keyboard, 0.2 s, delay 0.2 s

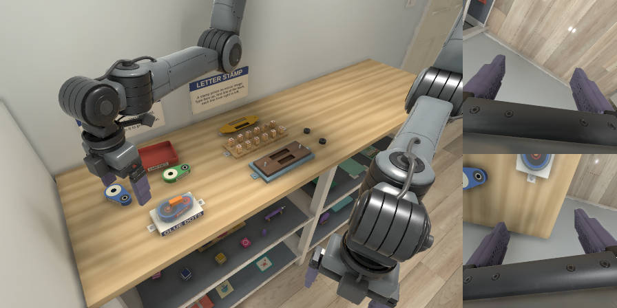R -227 423 376, 0 100 0, 86 0 -50, 94. L 183 482 185, 0 100 0, 86 0 -50, 94. Base. Camera 635, -1 66 75, 100 1 0

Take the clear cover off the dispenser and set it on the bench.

R> d6 f2 w6 e1 x40
